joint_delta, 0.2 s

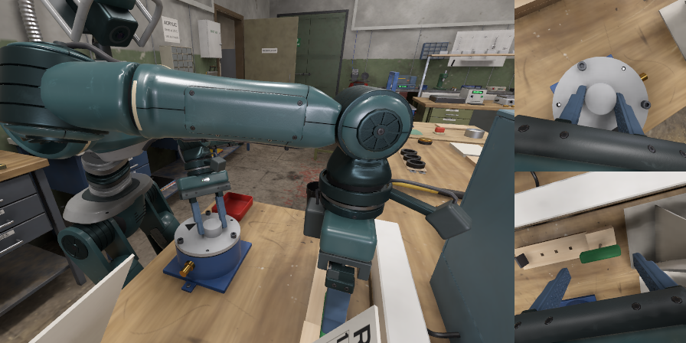R joints 106 38 -117 49 -70 85 18, 599 -393 187, 1 -1 -100, -20 -98 1, 96. L joints 66 -5 -82 98 -132 83 45, 360 -190 103, 27 -37 -89, -79 -61 1, 43. Torso joints 439. Base. Camera 534 -627 443, -14 90 -40, 99 16 0

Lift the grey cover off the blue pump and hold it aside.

R500500500501500500500500 L510498511505509511501490 B500500500
